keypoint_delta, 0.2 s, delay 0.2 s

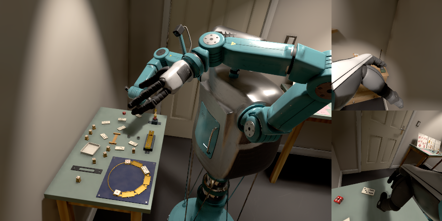R -72 775 1255, -24 92 31, 79 0 61, 20, tips 17 22 106, 17 71 108, 6 44 74. L -39 281 516, -81 59 5, 8 3 100, 96, tips 15 12 123, 21 -106 124, 4 -106 125. Base. Camera 863, 5 52 85, 100 -9 0

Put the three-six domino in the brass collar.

R494551544493499483475499489t500500500i500500500m500500499 L500500500 B500500500
